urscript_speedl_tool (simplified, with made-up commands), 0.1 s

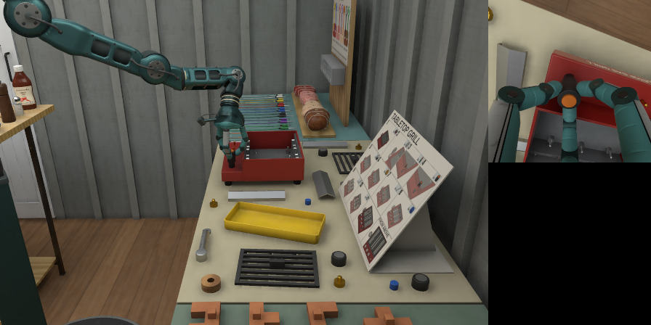R -60 520 1313, 0 100 0, 23 0 97, 22, tips 0 -20 151, 16 9 151, -17 10 151. Base. Camera 627, -1 39 92, 100 3 0

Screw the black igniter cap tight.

speedl(in_tool([0.000, 0.000, 0.000, 0.00, 0.00, -0.18]), a=5)
rq_move(241)
set_thumb([0.000, -0.060, 0.030])
set_index([0.080, 0.040, 0.050])
set_middle([-0.080, 0.050, 0.050])
set_base([0.000, 0.000, 0.00])
